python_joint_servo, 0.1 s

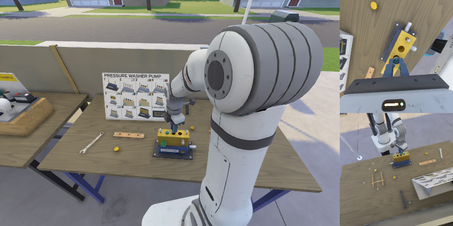R joints -5 7 125 0 48 78, 444 34 186, 0 0 -100, -96 -29 0, 16. Torso joints 465. Base. Camera 6 135 703, 73 -13 -67, -18 -98 0
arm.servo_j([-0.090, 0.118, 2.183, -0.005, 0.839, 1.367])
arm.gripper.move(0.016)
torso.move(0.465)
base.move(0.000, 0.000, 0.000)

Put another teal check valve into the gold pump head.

arm.servo_j([-0.090, 0.128, 2.191, -0.006, 0.822, 1.324])
arm.gripper.move(0.010)
